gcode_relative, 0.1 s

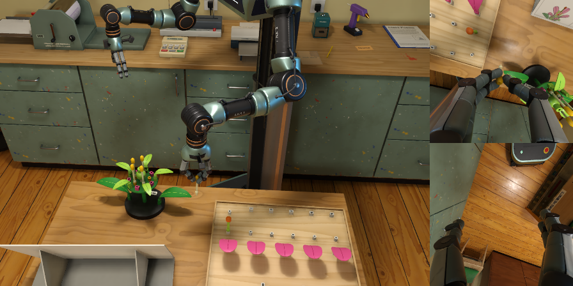R 481 -330 243, 0 0 -100, 0 100 0, 126, tips 0 -75 146, 12 74 147, -12 74 147. L 450 428 210, 1 -6 -100, 97 -26 2, 1, tips 0 10 146, 12 -6 147, -12 -10 147. Base. Camera 822 1311 1111, -35 -70 -62, -90 44 0

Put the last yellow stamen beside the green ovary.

T2 G91 G1 X19.4 Y-20.1 Z7.8 A0.3 B-0.5 C-0.3 S0.0
